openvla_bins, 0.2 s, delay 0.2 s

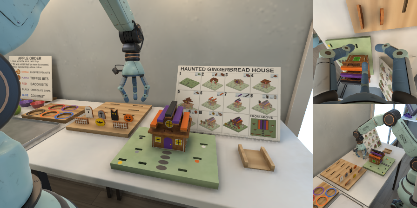R -89 -25 705, 4 98 18, 81 -14 57, 57, tips 0 -37 146, 31 18 147, -31 18 146. Base. Camera 373, -2 -94 -34

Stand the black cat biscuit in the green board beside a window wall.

99 132 155 122 88 108 102 128 128 128 128 128 128 128 128 128 128 128 128
